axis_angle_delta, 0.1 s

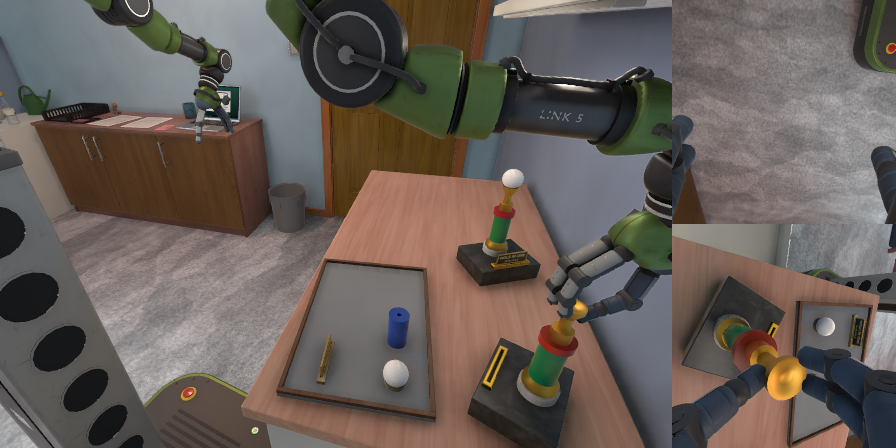R 192 -739 217, -22 45 -87, -37 78 50, 22, tips 0 -20 145, 12 18 147, -12 19 147. L 631 290 223, 0 0 -100, -100 0 0, 126, tips 0 75 145, 12 -74 147, -12 -74 147. Base. Camera -232 -613 535, 77 39 -50, 44 -90 -2

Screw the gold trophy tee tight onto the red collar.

right position: 0.2 0.0 0.1; rotation: 0.01 0.00 1.00 10.0; gripper: 2.5; thumb: 0.0 -0.2 0.0; index: 0.0 0.2 0.0; middle: 0.0 0.2 0.0
left position: 0.0 0.0 0.0; rotation: -0.70 -0.71 -0.02 0.1
base: 0.0 0.0 0.0
